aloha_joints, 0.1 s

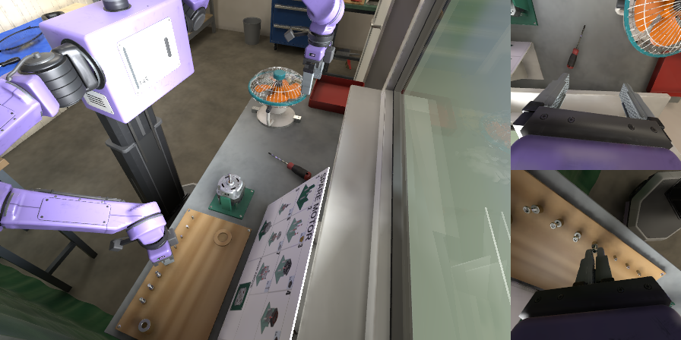R joints 96 81 50 117 -87 -70 6, 375 -370 37, 0 0 -100, -80 60 0, 8. L joints 151 1 2 93 17 -68 21, 537 236 311, 0 0 -100, 0 100 0, 94. Torso joints 828. Base. Camera 721 -513 755, -29 58 -76, 89 46 1
[2.628, 0.011, 0.036, 1.620, 0.292, -1.183, 0.367, 1.00, 1.668, 1.421, 0.878, 2.039, -1.518, -1.219, 0.100, 0.09, 0.828, 0.000, 0.000, 0.000]

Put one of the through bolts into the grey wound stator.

[2.629, 0.011, 0.036, 1.621, 0.292, -1.182, 0.367, 1.00, 1.687, 1.441, 0.886, 2.057, -1.500, -1.252, 0.103, 0.00, 0.828, 0.000, 0.000, 0.000]
